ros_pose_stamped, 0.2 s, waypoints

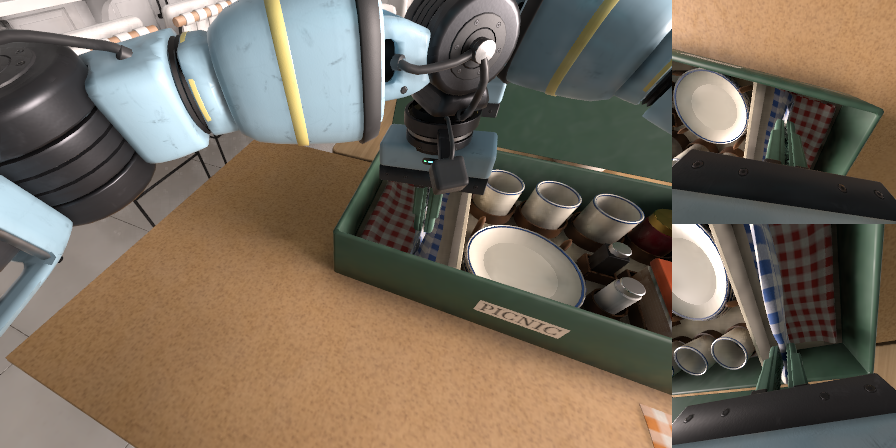R 657 -192 117, -4 -10 -99, 39 91 -11, 10. L 495 -118 115, -5 -11 -99, 39 91 -12, 2. Base. Head 0 48. Camera 241 0 391, 67 0 -74, 0 -100 0
right_pose: {position: {x: 0.6572, y: -0.1918, z: 0.1170}, orientation: {x: -0.202, y: -0.978, z: 0.053, w: 0.009}}
right_gripper: {position: 0.0100}
left_pose: {position: {x: 0.4950, y: -0.1185, z: 0.1155}, orientation: {x: -0.198, y: -0.978, z: 0.059, w: 0.015}}
left_gripper: {position: 0.0019}
base: {forward: 0.0000, left: 0.0000, turn_left: 0.000}
head: {pan: -0.001, tilt: 0.839}

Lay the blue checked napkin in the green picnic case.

right_pose: {position: {x: 0.6612, y: -0.1831, z: 0.1078}, orientation: {x: -0.202, y: -0.978, z: 0.046, w: 0.006}}
right_gripper: {position: 0.0067}
left_pose: {position: {x: 0.4990, y: -0.1098, z: 0.1072}, orientation: {x: -0.199, y: -0.979, z: 0.051, w: 0.013}}
left_gripper: {position: 0.0000}
base: {forward: -0.0003, left: -0.0001, turn_left: 0.000}
